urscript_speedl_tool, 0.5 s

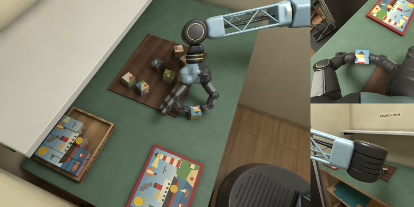R 159 698 415, 7 71 -70, -99 -3 -13, 34, tips 0 -30 158, 30 125 157, 0 27 160, -30 124 157. Camera 738, 1 84 54, 100 -1 0

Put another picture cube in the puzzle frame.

speedl(in_tool([0.006, 0.000, -0.007, 0.00, 0.00, 0.00]), a=5)
rq_move(207)
set_thumb([0.000, 0.004, -0.001])
set_index([0.000, -0.018, 0.014])
set_middle([0.000, -0.002, -0.001])
set_ring([0.000, -0.018, 0.013])
